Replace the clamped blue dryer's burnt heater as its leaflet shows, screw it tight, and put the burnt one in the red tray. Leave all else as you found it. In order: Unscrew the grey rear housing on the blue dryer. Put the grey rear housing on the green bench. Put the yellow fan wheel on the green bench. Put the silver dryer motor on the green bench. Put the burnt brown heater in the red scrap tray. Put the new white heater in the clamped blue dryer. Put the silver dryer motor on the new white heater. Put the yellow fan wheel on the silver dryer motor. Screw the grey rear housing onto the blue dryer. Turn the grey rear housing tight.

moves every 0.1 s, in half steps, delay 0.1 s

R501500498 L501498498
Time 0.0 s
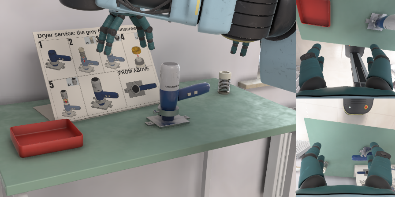C519 R582559545500600500419500442112t519434631i519566631m481566631r481434631e658489546 L490552504500600500581500558111t519566631i519434631m481434631r481566631e476508429

B504499499
B515495497
B527490495
L500504509 B535487493
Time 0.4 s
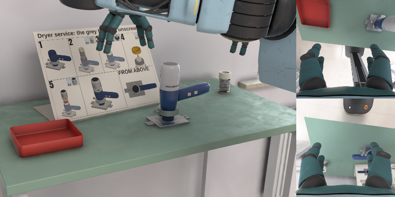C519 R582558547500600500418500442112t519434631i519566631m481566631r481434631e657489548 L489551507500600501582500558111t519566631i519434631m481434631r481566631e475508432

R501504512 B537487493
B531489494
B519493497
hold
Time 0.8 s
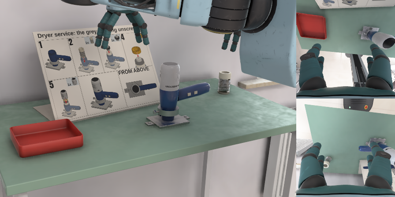C519 R579560565500600499417500444112t519434631i519566631m481566631r481434631e655489561 L486553527500600499583500556111t519566631i519434631m481434631r481566631e471509449

hold
hold
hold
hold
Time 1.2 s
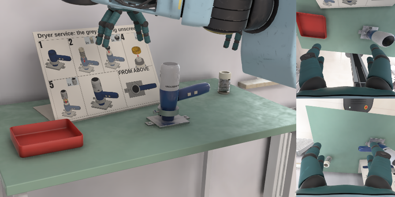C519 R580558562500600500417500444112t519434631i519566631m481566631r481434631e655489563 L487551524500600500583500556111t519566631i519434631m481434631r481566631e471508450

hold
hold
hold
hold
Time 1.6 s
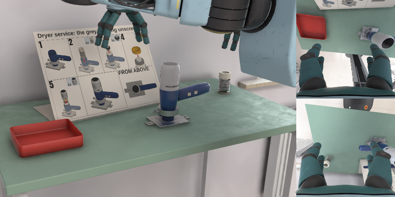C519 R580559564500600500417500444112t519434631i519566631m481566631r481434631e655489563 L486552526500600500583500556111t519566631i519434631m481434631r481566631e471509451

hold
hold
hold
R486500496500490500500t500506500i500494500m500494500r500506500 L493504492t500494500i500506500m500506500r500494500
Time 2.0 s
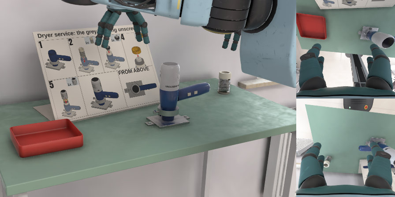C519 R580559564500600500417500444112t519434631i519566631m481566631r481434631e655489563 L486552525500600500583500556111t519566631i519434631m481434631r481566631e471509451

R468500488500480500500t500512500i500488500m500488500r500512500 L482510483t500488500i500512500m500512500r500488500
R437502479500472500500t500512500 L462522467t500488500i500512500m500512500r500488500
R410506476502468501500t500511500i500489500m500489500r500511500 L445534457t500489500i500511500m500511500r500489500
R390508471502468501500t500511500i500489500m500489500r500511500 L434540452t500489500i500511500m500511500r500489500
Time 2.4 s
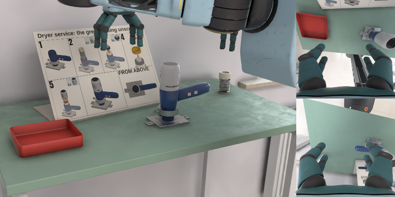C519 R573559562501600500424500435093t519446631i519555632m481555632r481445632e650488564 L482554522500600500583500556093t519554631i519445631m481445631r481555631e470509448

R380508469501468503500t500510500i500489500m500489500r500511500 L432540451t500489500i500511500m500511500r500489500
R376508467499468502500i500489501m500489501r500511501 L444532459t500489500i500511500m500511500r500489500
R375508466499468502500t500503500i500498500m500498500r500502500 L462522469t500489500i500511500m500511500r500489500
R375508466501468503500t500505500i500493500m500493500r500507500 L480512482t500490500i500511500m500511500r500489500
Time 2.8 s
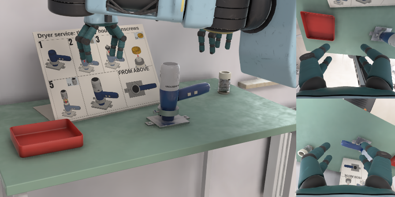C519 R553561557501600500438501422071t519456631i519544632m481544632r481456632e630487565 L471561515500600500583500556069t519542631i519457631m481457631r481543631e469513439

R376508467501468503500t500516498i500478497m500478497r500522497 Lt500495500i500504500m500504500r500496500
R380508469500468504500t500504499i500494499m500494499r500506499 Lt500496500i500505500m500505500r500495500
R390508471500468504500t500495500i500505499m500505499r500495499 Li500503499m500503499
R410506476500468504500t500490501i500512500m500512500r500488500 Lt500492498i500513498m500513498r500487498
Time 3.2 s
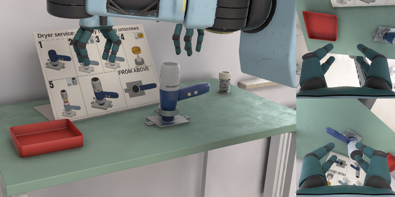C519 R532562552501600500453500412050t519465630i519532631m481532631r481468631e609491561 L469562513500600500583500556054t519534631i519464631m481464631r481536631e469514437

R435504483501470503500 Lt500496499i500505499m500505499r500495499
R465500490501480503500t500498500 Lt500501500i500500501m500500501r500499500
R486500496 Li500496501m500496501r500504501
hold
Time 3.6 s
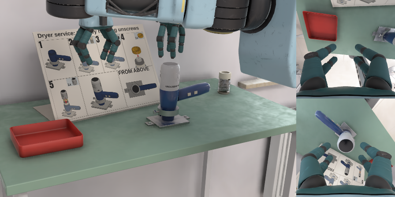C519 R521563549501600500467500406069t519457631i519542631m481542631r481458631e597495556 L469562513500600500583500556045t519531631i519469631m481469631r481530631e469514437

Lr500502500
hold
hold
hold
hold
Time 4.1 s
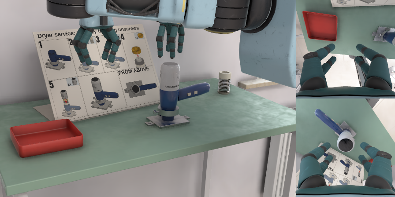C519 R521563549500600500468500405070t519457631i519542631m481542631r481457631e596495556 L469562513500600500583500556049t519533631i519467631m481467631r481533631e469514437

R505498498 L505496498
hold
hold
R504498500
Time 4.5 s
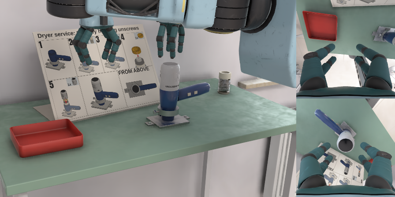C519 R521563549500600500468500405070t519457631i519542631m481542631r481457631e597495556 L470562513500600500583500556049t519533631i519467631m481467631r481533631e469514437

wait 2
R505512498
R505526498
R506544496
R505554498
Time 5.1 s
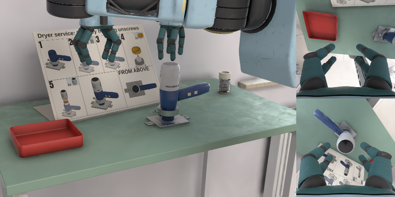C519 R521566549500600500468500405070t519457631i519542631m481542631r481457631e597496556 L470562513500600500583500556049t519533631i519467631m481467631r481533631e469513437

R505560498e489520499
R505558498e489522499
R505552498
R504544500t500506500i500494500m500494500r500506500
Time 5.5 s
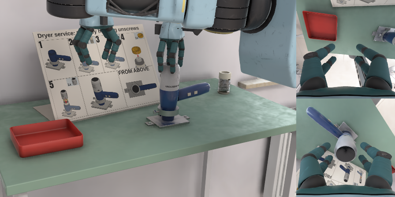C519 R522576549500600500468500405070t519457631i519543631m481543631r481457631e595499556 L470562513500600500583500556049t519533631i519467631m481467631r481533631e469514437

R503530499t500512500i500488500m500488500r500512500
Rt500512500i500488500m500488500r500512500
R503506499t500512500i500488500m500488500r500512500
Rt500505500i500495500m500495500r500505500
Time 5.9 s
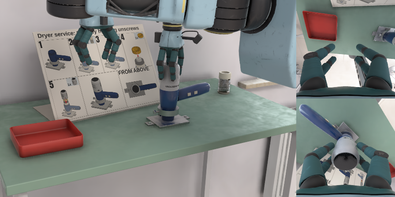C519 R522581549500600500468500405049t519468631i519533631m481533631r481467631e594502557 L470562513500600500583500556049t519533631i519467631m481467631r481533631e469514437

Rt500507498i500488497m500487497r500513497
Rt500518494i500472490m500470490r500530490
Rt500528488i500458480m500456479r500544479
hold
R503498499500474500500t500526490r500542480
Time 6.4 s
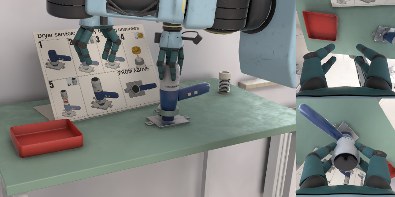C519 R522581549500600500468500405039t519473630i519528630m481529631r481471630e594502557 L470562513500600500583500556049t519533631i519467631m481467631r481533631e469514437

R503496499500432500500t499525491
R503496499500390500500
R505496498500368500500
R503496497502360501500
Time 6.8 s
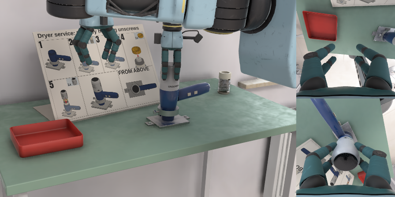C519 R521581549500600500508500400038t519473630i519528630m481529631r481471630e595503557 L470562513500600500583500556049t519533631i519467631m481467631r481533631e469514437

R503496497502360501500
R503496497502358501500
R503496497500358500500
R504496495500358500500
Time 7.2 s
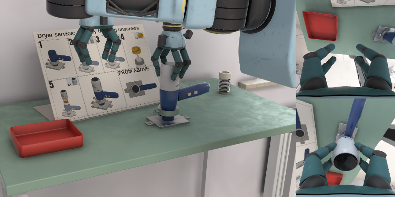C519 R521581549500600500578500438039t519473630i519527630m481529631r481471630e596506558 L470562513500600500583500556049t519533631i519467631m481467631r481533631e469514437

R504496495500360500500
R506496496502360501500
R506496496502360501500e497508501
R506496496500360500500
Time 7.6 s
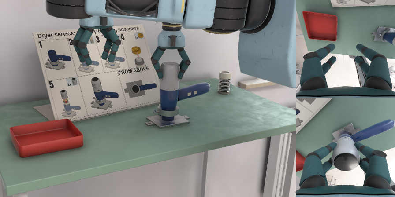C519 R521581549500600500599500515039t519473630i519527630m481529631r481471630e596509559 L469562513500600500583500556049t519533631i519467631m481467631r481533631e469514437

R506496496500358500500
R506496496500358500500
R508496497499358502500
R508496497499360502500
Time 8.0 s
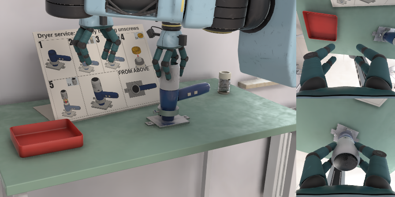C519 R521581549500600500547500588039t519473630i519528630m481529631r481471630e596511560 L469562513500600500583500556049t519533631i519467631m481467631r481533631e469513437

R508496497500360500500
R508496497500360500500
R508496497500360500500
R507496499500360500500
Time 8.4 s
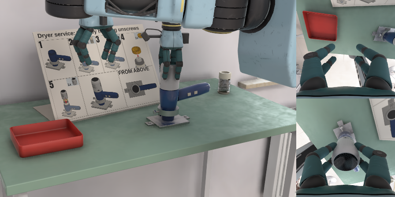C519 R521580549500600500477500597039t519473630i519528630m481529631r481471630e596512560 L469562513500600500583500556049t519533631i519467631m481467631r481533631e469513437

R507496499500358500500
R507496499500384500500t499513496i500478493m500477493r500523493
R507494499500428500500t500499500i500499500m500499500r500499500
R506494501498492499500t500498500i500502500m500502500r500498500e499492497
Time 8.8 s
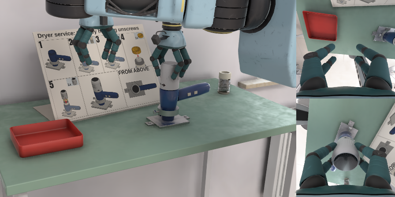C519 R521580548500600500417500555039t519473630i519528630m481530631r481471630e597513560 L470562513500600500583500556049t519533631i519467631m481467631r481533631e469513437

R506494501498558499500t500496500i500504500m500503500r500496500
R506496501500608500500t500492500i500507500m500506500r500493500
R504496500500634500500t499491501i500507500m500507500r500493500
R504498500500640500500t499494501i500507500m500505500r500495500
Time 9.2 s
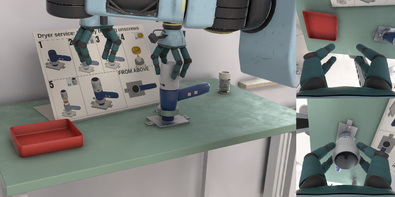C519 R522580549500600500438500579052t519467630i519534631m481535631r481466631e597512560 L470562513500600500583500556049t519533631i519467631m481467631r481533631e469513437

R503500499500640500500i500503500m500502500
R503500499500640500500
R503498499500640500500i500499500
R503498499500640500500
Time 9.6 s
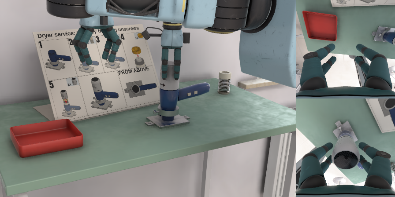C519 R522580549500600500516500599060t518462631i519539631m481538631r481462631e596511560 L470562513500600500583500556049t519533631i519467631m481467631r481533631e469513437

R504498500502640501500
R503500499502640501500e496484494
R503498499500640500500
R503498499500640500500
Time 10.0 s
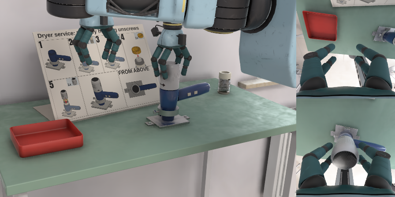C519 R522580549500600500588500547060t518462631i519538631m481538631r481462631e596509559 L470562513500600500583500556049t519533631i519467631m481467631r481533631e469514437

R504498500500640500500
R504498500500640500500
R503498499500640500500
R503500499500640500500
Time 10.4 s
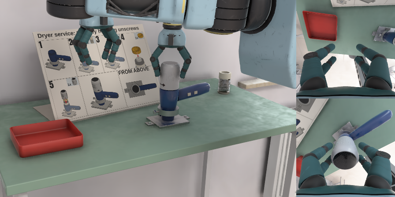C519 R522580549500600500597500477060t518462631i519538631m481538631r481462631e596507559 L470562513500600500583500556049t519533631i519467631m481467631r481533631e469514437

R503500499500640500500
R503498499500640500500
R503498497500640500500
R503498499500628500500
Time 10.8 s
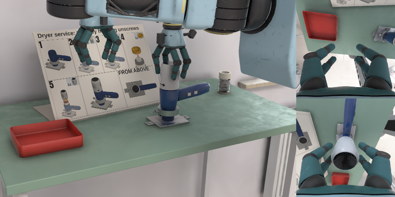C519 R522580549500600500550500413059t518462631i519538631m481538631r481462631e595505558 L470562513500600500583500556049t519533631i519467631m481467631r481533631e469514437

R504498500500602500500
R504500500500568500500t500512500i500488500m500488500r500512500
R503500499500536500500
R503502499t500512500i500488500m500488500r500512500
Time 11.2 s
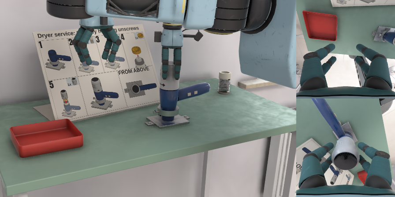C519 R522580549500600500495500400050t518468631i519534631m481534631r481466631e595503557 L470562513500600500583500556049t519533631i519467631m481467631r481533631e469514437

Rt500503499i500494499m500493499r500507499
Rt500515495i500477493m500476492r500524493
Rt500525490i500462483m500460482r500539483
Rt500528489i500459481m500457480r500543480
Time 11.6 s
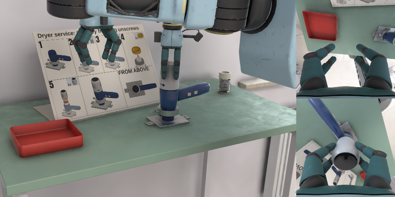C519 R522580549500600500492500400041t519471630i519529631m481530631r481470631e595503557 L470562513500600500583500556049t519533631i519467631m481467631r481533631e469514437

Rm500458480
R503498499500494500500r500542480
R503498499500458500500
R503498499500416500500
R503498499500384500500e499508502
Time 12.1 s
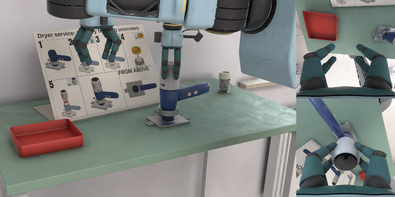C519 R522580549500600500498500400038t519473630i519528630m481530631r481470631e595504557 L470562513500600500583500556049t519533631i519467631m481467631r481533631e469514437

R503498497500370500500
R503498497500366500500
R503498497500366500500
R504498495500366500500
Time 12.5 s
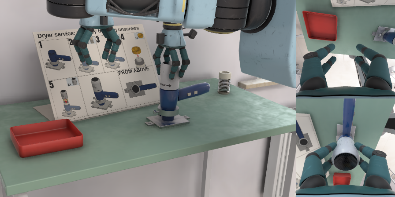C519 R522580549500600500571500429038t519473630i519527630m481530631r481470631e596506558 L470562513500600500583500556049t519533631i519467631m481467631r481533631e469514437

R504498495502368501500
R504498495502368501500
R504498495500368500500
R504498495500366500500
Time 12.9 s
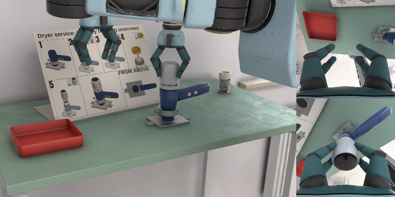C519 R521580549500600500599500489038t519473630i519527630m481529631r481470631e596507559 L469562513500600500583500556049t519533631i519467631m481467631r481533631e469514437

R507498494500366500500
R507498494500366500500
R507498494500366500500 L505498498
R509498495500366500500
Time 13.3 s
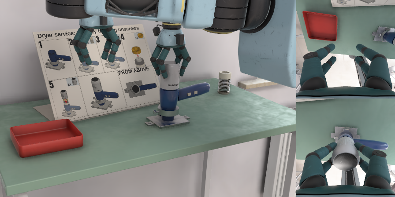C519 R521580549500600500578500563038t519473630i519528630m481529631r481470631e596510559 L469562513500600500583500556049t519533631i519467631m481467631r481533631e469513437

R509498495500368500500
R508498497500368500500e498506499
R508498497500368500500
R510498498500366500500
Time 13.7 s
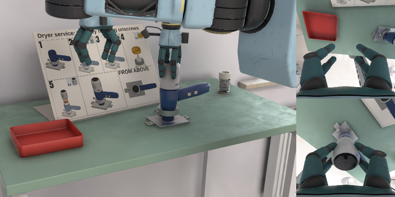C519 R521580549500600500512500599038t519473630i519528630m481530631r481470631e596511560 L469562513500600500583500556049t519533631i519467631m481467631r481533631e469514437

R510498498500366500500
R509498500500366500500t499525491i501461481m501458479r501542479
R509498500500374500500t499519494i501469488m501467487r501533487
R509498500500410500500t500507498i500489497m500488497r500512497
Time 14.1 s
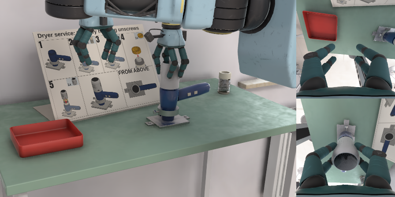C519 R521579548500600500438500579038t519473630i519528630m481530631r481470631e597512560 L469562513500600500583500556049t519533631i519467631m481467631r481533631e469514437

R508498502500460500500t500499500i500501500m500501500r500499500
R506498501500530500500t500497500i500503500m500503500r500497500
R505498503500586500500t500495500i500504500m500504500r500495500
R505498503500624500500t499491501i500507500m500506500r500492500e495488496
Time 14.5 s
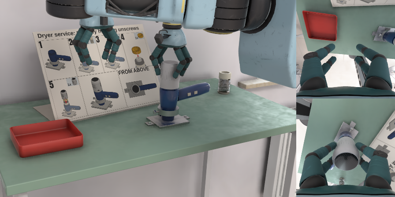C519 R521579548500600500416500554044t520471630i519531631m481533631r481469631e597513560 L470562513500600500583500556049t519533631i519467631m481467631r481533631e469514437

R506498501500638500500t499491501i500507500m500506500r500494500
R504498500500640500500t499494501m500503500
R503498499500640500500t500498500i500502500
R503498499500640500500m500499500
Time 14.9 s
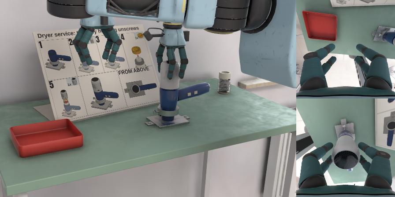C519 R522579549500600500475500597060t519462631i519538631m481538631r481463631e597511560 L470562513500600500583500556049t519533631i519467631m481467631r481533631e469514437

R503498499500640500500
R503498499499640502500
R503498499500640500500
R503500499500640500500
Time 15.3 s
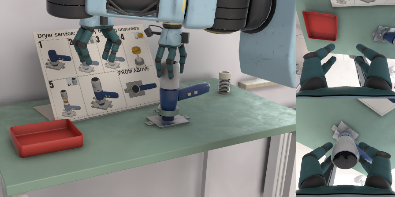C519 R522579549500600500554500584060t519462631i519538631m481538631r481462631e596510560 L470562513500600500583500556049t519533631i519467631m481467631r481533631e469514437

R503500499500640500500
R503498499502640501500e498482495
R503498499502640501500
R505498498500640500500
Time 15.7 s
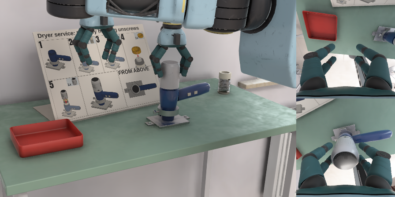C519 R521579549500600500600500508060t519462631i519538631m481538631r481462631e596507559 L470562513500600500583500556049t519533631i519467631m481467631r481533631e469513437

R503498499500640500500
R504500500500642500500
R503498499500642500500
R503498499500640500500
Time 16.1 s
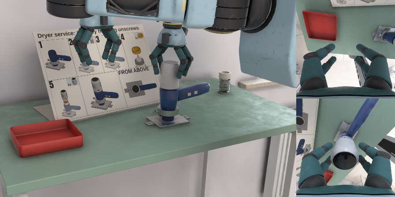C519 R522579549500600500580500440060t519462631i519538631m481538631r481462631e596506558 L470562513500600500583500556049t519533631i519467631m481467631r481533631e469513437

R503498499500636500500
R503500499500614500500
R504500500500586500500t500506500i500494500m500494500r500506500
R504500500500550500500t500512500i500488500m500488500r500512500
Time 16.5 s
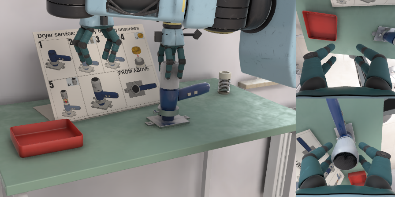C519 R522579549500600500508500400060t519462631i519538631m481538631r481462631e595503557 L470562513500600500583500556049t519533631i519467631m481467631r481533631e469513437

R503500499500524500500t500512500i500488500m500488500r500512500
Rt500510500i500489500m500490500r500511500
Rt500505499i500491498m500488498r500511498
Rt500516495i500474492m500471491r500528491
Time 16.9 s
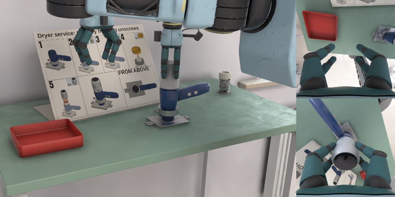C519 R522579549500600500492500400042t519471631i519530631m481531631r481469631e595503557 L470562513500600500583500556049t519533631i519467631m481467631r481533631e469513437

Rt499526489i500460481m500457479r500542480
Rt499527489i500460481m500457479r500543479
hold
R504498500500476500500t499525490
R504498500500434500500
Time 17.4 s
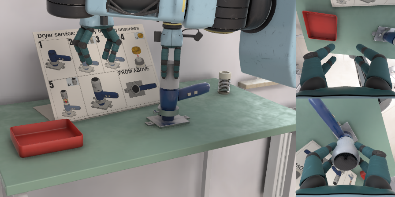C519 R522580549500600500492500400038t519473630i519528630m481529631r481471631e595503557 L470562513500600500583500556049t519533631i519467631m481467631r481533631e469513437

R503498497500394500500
R503498497500370500500e501512503
R503498497500364500500
R503498497500362500500
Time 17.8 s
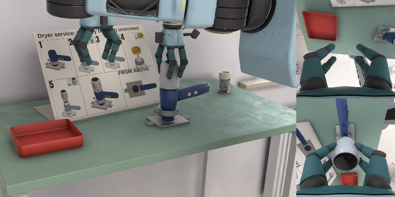C519 R521579549500600500549500413038t519473630i519527630m481529631r481471631e595505558 L470562513500600500583500556049t519533631i519467631m481467631r481533631e469514437

R503498497500362500500
R504498495500362500500
R504498495500362500500
R506498496500362500500
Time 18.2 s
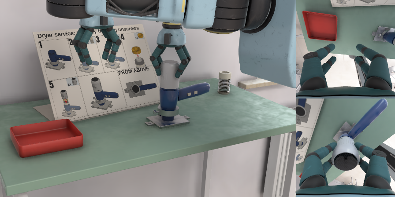C519 R521579549500600500597500475038t519473630i519527630m481529631r481471631e596507559 L470562513500600500583500556049t519533631i519467631m481467631r481533631e469514437

R506498496500362500500
R506498496500362500500
R506498496500360500500
R506498496500360500500e500506500
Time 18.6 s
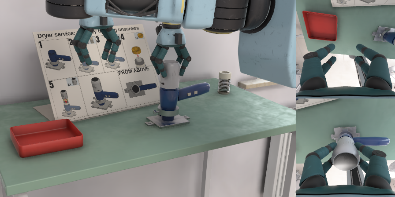C519 R521579549500600500585500553038t519473630i519528630m481529631r481471631e596509559 L469562513500600500583500556049t519533631i519467631m481467631r481533631e469514437

R508498497500362500500
R508498497500362500500
R508498497500362500500
R508496497500362500500
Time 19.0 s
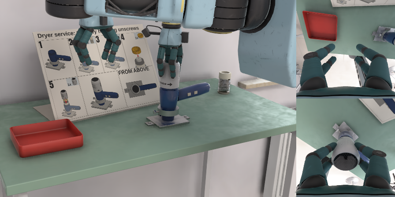C519 R521579549500600500520500598038t519473630i519528630m481529631r481471631e596510560 L469562513500600500583500556049t519533631i519467631m481467631r481533631e469513437

R508496497500362500500
R507496499500362500500
R507496499500362500500
R507494499500362500500
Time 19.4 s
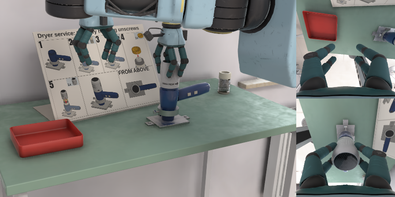C519 R521579549500600500443500582038t519473630i519528631m481529631r481471631e597512560 L470562513500600500583500556049t519533631i519467631m481467631r481533631e469513437

R507492499500386500500
R506488501500428500500
R506490501
hold
